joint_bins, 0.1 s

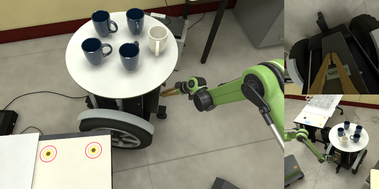R joints 36 79 156 33 65 -57, 826 -422 425, 62 15 -77, -23 97 0, 0. Torso joints 125. Camera 546 218 1608, 29 -41 -86, -83 -55 -1

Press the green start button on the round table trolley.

131 127 131 129 130 125 106 128
